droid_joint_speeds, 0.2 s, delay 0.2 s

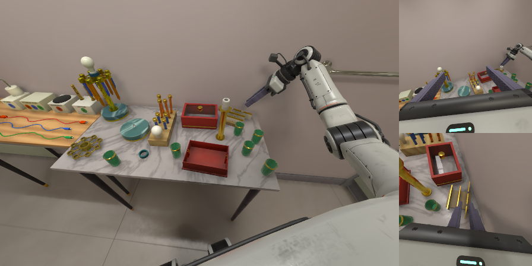R joints 56 45 -16 60 -111 94 -49, 616 -425 110, 38 39 -84, 70 -71 -2, 20. L joints 61 59 14 131 -86 92 25, 391 246 480, 81 -53 -25, -55 -83 -1, 128. Torso joints 267. Base. Head -17 46. Camera 147 -24 477, 67 -21 -72, -30 -96 0

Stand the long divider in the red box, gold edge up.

[-0.01, -0.01, 0.01, -0.01, -0.01, -0.01, -0.02, 0.84, -0.01, 0.00, 0.01, 0.00, 0.00, 0.00, 0.00, 0.00, 0.001, 0.000, 0.000, 0.00, 0.00, 0.00]
